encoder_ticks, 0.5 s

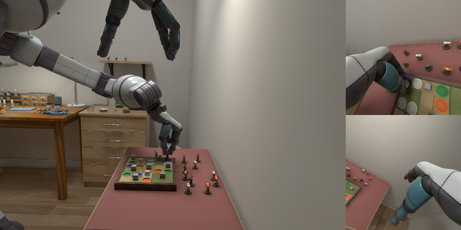R joints 83 43 -27 123 54 -114 45, 653 -234 1214, 0 0 -100, 100 0 0, 119, tips 21 -14 152, 30 130 154, 6 130 155. L joints 81 41 -71 105 35 -96 98, 726 178 848, -7 -8 -99, -76 -64 11, 0, tips 22 -42 153, 25 -67 155, 9 -54 87. Torso joints 473. Base. Camera 726 -764 1181, 1 98 -19, 100 -1 3
2991,2540,1743,3448,2661,748,2565,119,21,-14,152,30,130,154,6,130,155,2965,2517,1237,3246,2444,951,3162,0,22,-42,153,25,-67,155,9,-54,87,473,0,0,2048

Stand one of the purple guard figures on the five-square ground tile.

2991,2540,1743,3449,2662,748,2565,119,21,-14,152,30,130,154,6,130,155,2964,2507,1218,3236,2402,942,3169,0,23,-46,152,25,-64,154,9,-54,87,473,0,0,2048
